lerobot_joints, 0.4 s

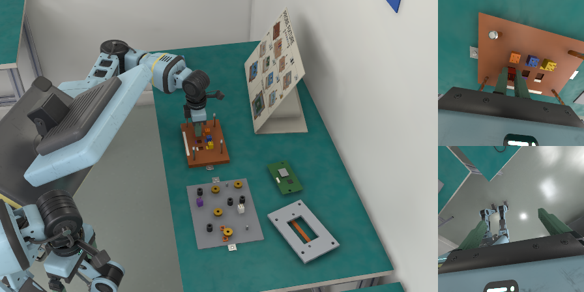R joints 29 131 37 121 142 -91 46, 328 -281 347, 0 0 -100, 0 -100 0, 110. L joints 139 109 -112 121 82 -89 41, 305 534 38, 0 1 -100, 46 -89 0, 15. Torso joints 361. Base. Camera 785 -789 1337, -21 68 -70, 96 29 0
{"right_j1.pos": 28.6, "right_j2.pos": 131.3, "right_j3.pos": 36.7, "right_j4.pos": 120.9, "right_j5.pos": 141.6, "right_j6.pos": -91.4, "right_j7.pos": 46.4, "right_grip.pos": 100, "left_j1.pos": 138.7, "left_j2.pos": 108.8, "left_j3.pos": -112.2, "left_j4.pos": 121.2, "left_j5.pos": 82.2, "left_j6.pos": -89.0, "left_j7.pos": 41.0, "left_grip.pos": 13, "t1.pos": 360.7, "forward.pos": 0.0, "left.pos": 0.0, "turn_left.pos": 0.0}

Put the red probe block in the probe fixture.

{"right_j1.pos": 28.6, "right_j2.pos": 131.4, "right_j3.pos": 36.7, "right_j4.pos": 120.9, "right_j5.pos": 141.6, "right_j6.pos": -91.4, "right_j7.pos": 46.4, "right_grip.pos": 100, "left_j1.pos": 138.0, "left_j2.pos": 108.6, "left_j3.pos": -113.2, "left_j4.pos": 120.8, "left_j5.pos": 81.6, "left_j6.pos": -87.3, "left_j7.pos": 41.0, "left_grip.pos": 0, "t1.pos": 360.7, "forward.pos": 0.0, "left.pos": 0.1, "turn_left.pos": 0.0}
